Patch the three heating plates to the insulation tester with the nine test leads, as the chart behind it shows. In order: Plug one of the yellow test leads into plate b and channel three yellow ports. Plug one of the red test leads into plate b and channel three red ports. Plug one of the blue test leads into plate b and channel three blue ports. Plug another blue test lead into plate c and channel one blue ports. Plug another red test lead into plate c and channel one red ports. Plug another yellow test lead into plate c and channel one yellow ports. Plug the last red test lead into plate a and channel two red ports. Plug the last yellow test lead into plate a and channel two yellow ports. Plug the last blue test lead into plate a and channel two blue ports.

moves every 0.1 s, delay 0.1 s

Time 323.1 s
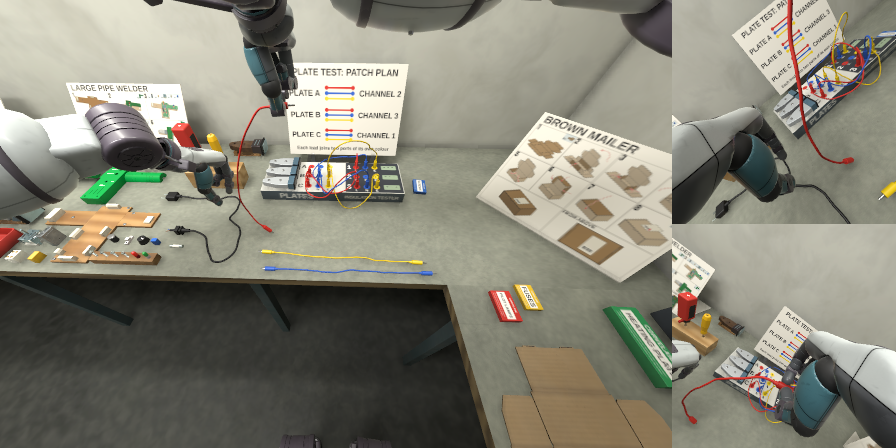C552 R481549360504600507506493600000t524544632i528568635m509556578e592502315 L422611364499600498473498404014t521466653i523417655m508446593e333537261

R538508506e535508488 L517538501500500500500
R533506505e530505488 L525533500
R528504504e526504489 L522525500
R517502502 L513515499
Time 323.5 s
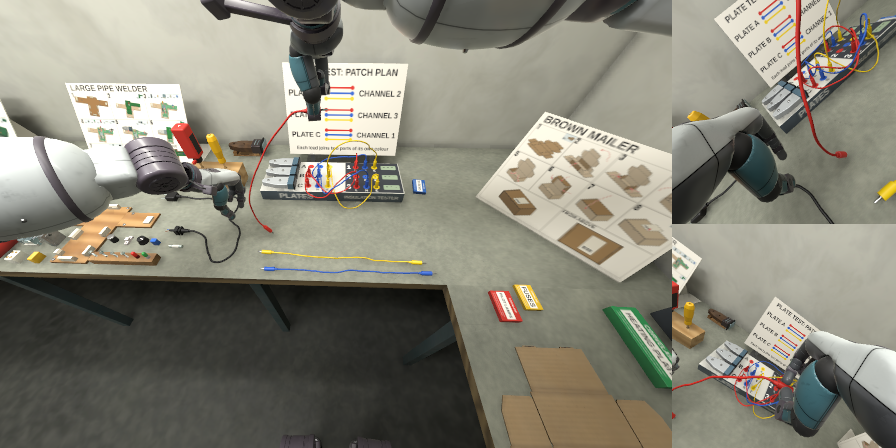C552 R494551362504600507506493600000t524544632i528568635m509556578e605505310 L430625364498600498473497404014t521466653i523417655m508446593e337541268

hold
hold
R498500499
hold
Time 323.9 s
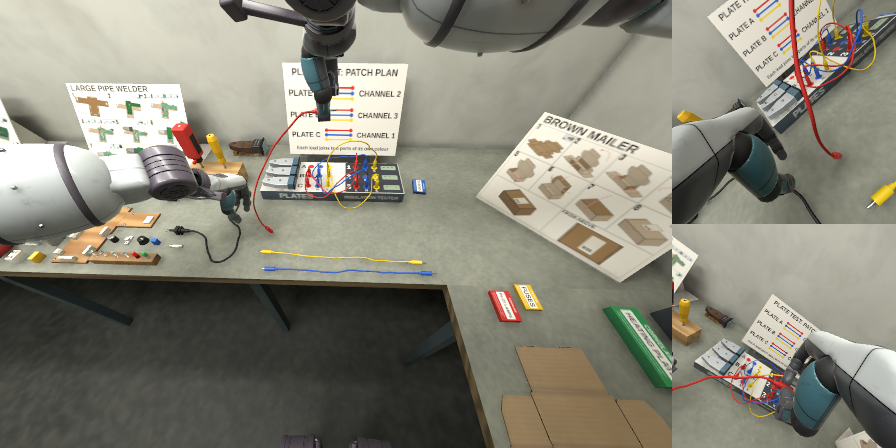C552 R496552362504600507506493600000t524544632i528568635m509556578e606506309 L431626364499600498473498404014t521466653i523417655m508446593e337542269

hold
hold
hold
R500500500
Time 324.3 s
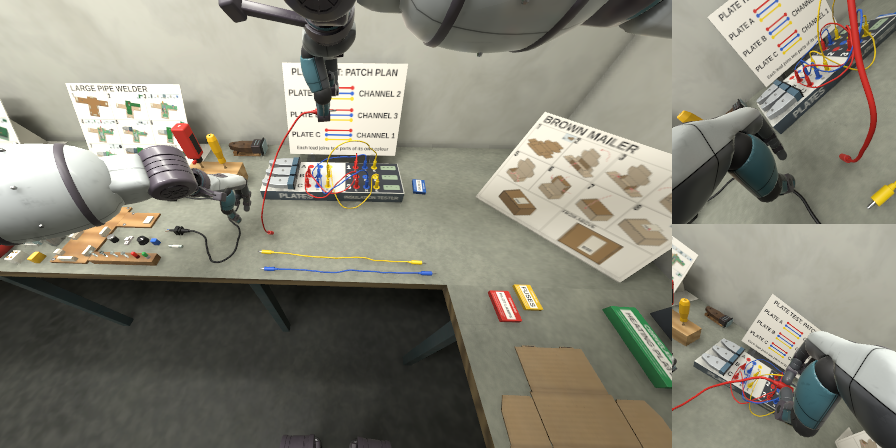C552 R496552362504600507506493600000t524544632i528568635m509556578e606506309 L431626364499600498473498404014t521466653i523417655m508446593e337542269

hold
hold
hold
L511502504499496497500
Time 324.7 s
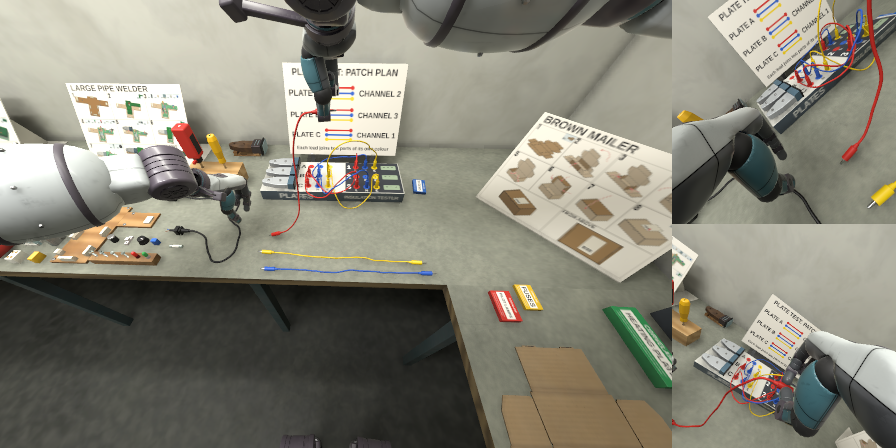C552 R496552362504600507506493600000t524544632i528568635m509556578e606506309 L431626364499600498473498404014t521466653i523417655m508446593e337542269

L521505509498492494500
L531507513497488492500e515506528
L535508515496486490500e518506531
L538508515496486489500e519507531
